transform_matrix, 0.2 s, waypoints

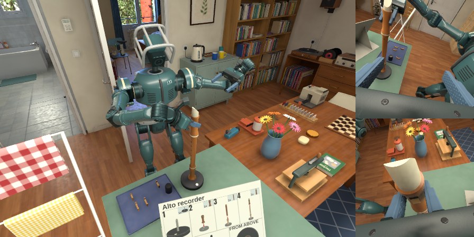R 554 29 410, -13 82 -56, 99 16 0, 31. L 365 276 471, 15 -92 -37, -98 -20 10, 110. Base. Camera 1163 -295 908, -77 30 -57, 38 93 -2
right matrix: -0.091 0.987 -0.130 0.554 0.555 0.159 0.817 0.029 0.827 0.003 -0.562 0.410; gripper: 0.031
left matrix: 0.164 -0.976 0.146 0.365 -0.348 -0.195 -0.917 0.276 0.923 0.099 -0.371 0.471; gripper: 0.110
base: 0.000 0.000 0.000

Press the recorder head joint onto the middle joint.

right matrix: -0.092 0.987 -0.130 0.554 0.554 0.159 0.817 0.029 0.827 0.003 -0.562 0.407; gripper: 0.000
